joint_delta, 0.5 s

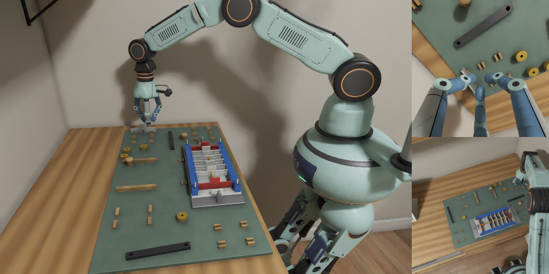R joints 23 52 63 4 61 -55, 590 -249 941, 0 2 -100, 86 50 1, 18, tips 0 -18 147, 15 8 146, -15 8 146. Torso joints 308. Base. Camera 524 690 1353, -14 -87 -47, -99 15 2

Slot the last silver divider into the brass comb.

R520590339492566488501i501500500m501500500 B500500500
